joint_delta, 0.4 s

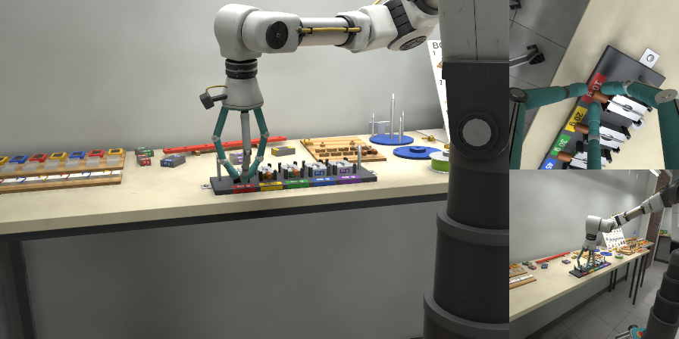R joints 57 36 -81 116 53 -96 120, 499 -104 38, 11 -10 -99, 74 -66 15, 19, tips 0 -16 200, 14 8 200, -14 8 200. Torso joints 418. Base. Camera -183 697 342, 61 -75 -27, -78 -63 -3

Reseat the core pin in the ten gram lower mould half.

R513520550469603522428499t500499500i501501500m500500500 B500500500
